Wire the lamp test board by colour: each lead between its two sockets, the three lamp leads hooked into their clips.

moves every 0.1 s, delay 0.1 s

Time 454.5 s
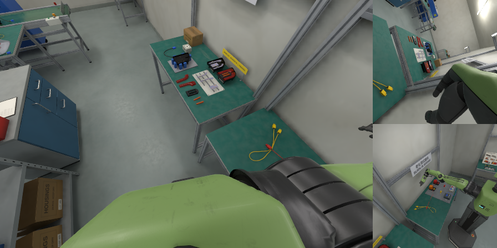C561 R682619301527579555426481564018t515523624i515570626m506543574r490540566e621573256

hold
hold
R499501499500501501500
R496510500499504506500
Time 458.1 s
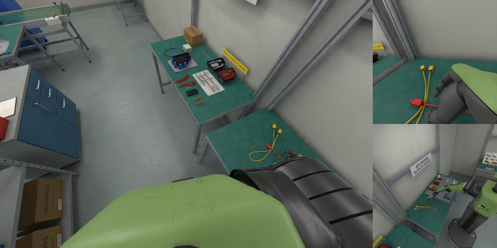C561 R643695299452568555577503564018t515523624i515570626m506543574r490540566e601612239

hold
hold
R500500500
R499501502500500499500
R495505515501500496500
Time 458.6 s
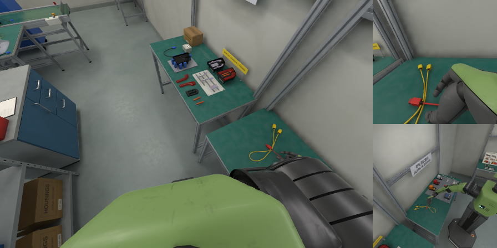C561 R643695299452568556578503563018t515523624i515570626m506543574r490540566e601612240

R490508530502500494500
R485510536503500493500
R484511532503500495500
R488512519501502496500
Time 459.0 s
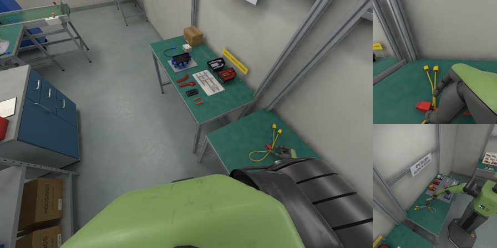C561 R638699311458570558578494563018t515523624i515570626m506543574r490540566e597616245

R494513507499503497500
R498509500499503498500
hold
hold
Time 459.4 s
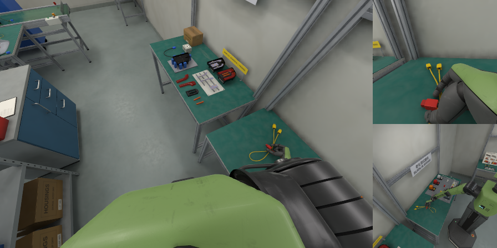C561 R637703314462571559579493560018t516524624i515570626m506543574r490540566e594619249

hold
Rt499503500i500495500
Rt499504500i500494500
Ri500494500
Rt499504500i501494500
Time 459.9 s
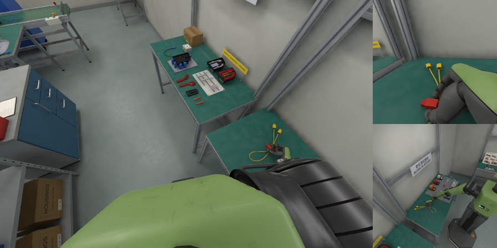C561 R637703313462571559579493560013t516526624i515565626m506543574r490540566e594619249

R500501500t499504500i501494500
Rt498504500i500494500
Rt498505500i500494500
Rt498505500i500497500
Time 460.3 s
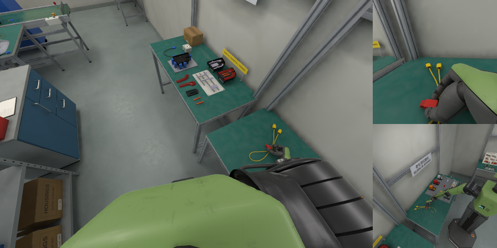C561 R637703313462571559580493560008t517529625i515560626m506543574r490540566e594619249

Rt498504498i501495498
Rt499511496i502488495m500500498r500500498
Rt499518494i503482493m500500497r500500497
Rt500520494i503482493
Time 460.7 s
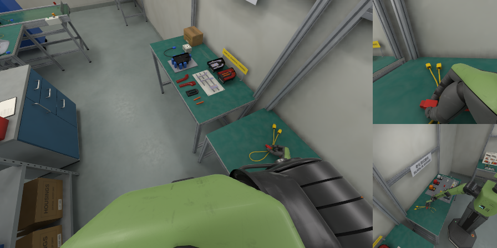C561 R637703313462571559580493560006t517529624i516557625m506543573r490540565e594619249

Rm500500497r500500497
Rm500500497r500500497
Rm500500497
Rm500500497r500500497
hold
R500499501500499500500m500500497r500501497
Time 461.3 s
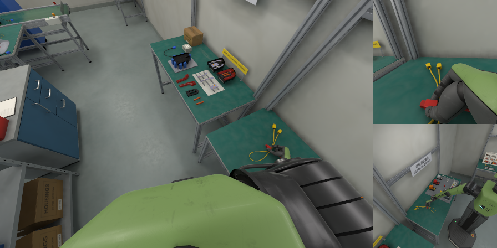C561 R637703313462571559580493560005t517530624i516557625m507544568r490540560e594619249

R501492501502497500500
R502483501503493500500t500516495i503485495m500500497r500501498
R502475500504489498500t500511497i502491497r500501498
R502469499505486497500t499509498i501492498m500501498
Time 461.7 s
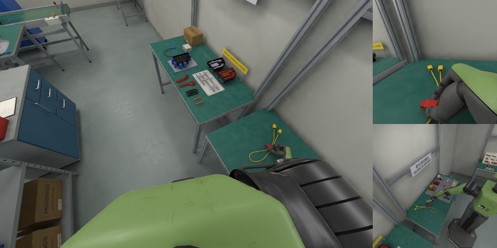C561 R637699313458570558576491565006t516530624i516558626m507544565r490541557e597616246

R501467498505484495500t500509498r500501499
R501468497504483494500
R499472494503483493500
R498474492503483493500
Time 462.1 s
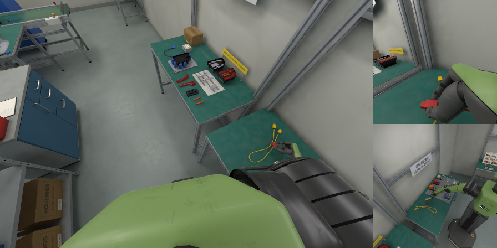C561 R638686312451570552558482579006t516530624i516559626m507545563r490543556e604608242

R498475490503483493500
R498476489502483493500
R498478488501483492500
R498479488501483492500t502508498
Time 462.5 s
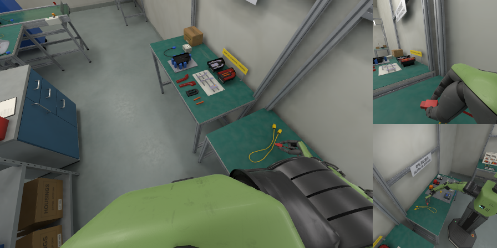C561 R637676308447574542535474590006t516530625i516559626m507545563r490543556e610600239

R498480487501483493500
R498481487501484493500
R497481488500483493500
R497481489500483492500
